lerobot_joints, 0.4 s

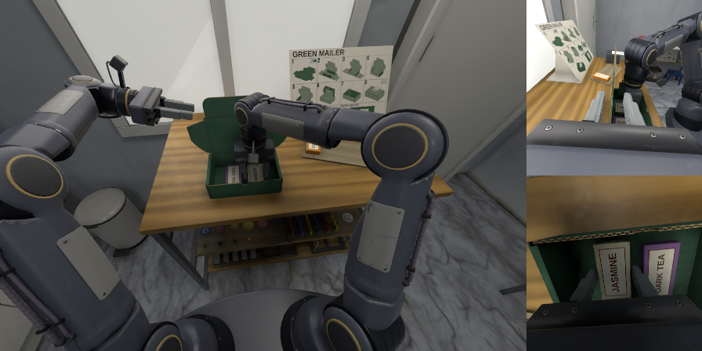R joints -19 34 15 81 -25 79 41, 475 -44 23, -1 0 -100, 3 100 0, 58. L joints -3 32 -15 60 63 98 84, 545 121 218, -2 -97 -24, -100 2 1, 30. Torso joints 273. Base. Camera 51 -10 485, 66 -9 -74, -14 -99 0
{"right_j1.pos": -18.7, "right_j2.pos": 33.9, "right_j3.pos": 14.9, "right_j4.pos": 80.8, "right_j5.pos": -25.5, "right_j6.pos": 78.8, "right_j7.pos": 41.4, "right_grip.pos": 52, "left_j1.pos": -3.2, "left_j2.pos": 32.1, "left_j3.pos": -14.9, "left_j4.pos": 59.7, "left_j5.pos": 63.1, "left_j6.pos": 98.5, "left_j7.pos": 84.1, "left_grip.pos": 27, "t1.pos": 272.8, "forward.pos": 0.0, "left.pos": 0.0, "turn_left.pos": 0.0}

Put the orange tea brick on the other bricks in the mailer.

{"right_j1.pos": -20.1, "right_j2.pos": 29.4, "right_j3.pos": 15.1, "right_j4.pos": 71.9, "right_j5.pos": -23.8, "right_j6.pos": 91.3, "right_j7.pos": 38.6, "right_grip.pos": 57, "left_j1.pos": -3.2, "left_j2.pos": 32.1, "left_j3.pos": -14.9, "left_j4.pos": 59.7, "left_j5.pos": 63.1, "left_j6.pos": 98.5, "left_j7.pos": 84.1, "left_grip.pos": 27, "t1.pos": 272.8, "forward.pos": 0.0, "left.pos": 0.0, "turn_left.pos": 0.0}
